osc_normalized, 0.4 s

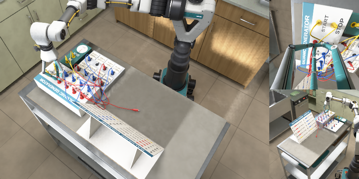R 557 -643 141, 13 4 -99, -73 68 -7, 2, tips 0 -9 199, 6 3 199, -6 3 200. Base. Camera 1186 -84 1157, -54 -12 -84, -23 97 1

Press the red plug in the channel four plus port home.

[-0.001, 0.002, -0.082, 0.000, 0.000, 0.000, 1.00, 0.000, 0.006, -0.001, -0.006, 0.000, -0.003, 0.000, 0.000, 0.000, 0.000, 0.000, 0.000]
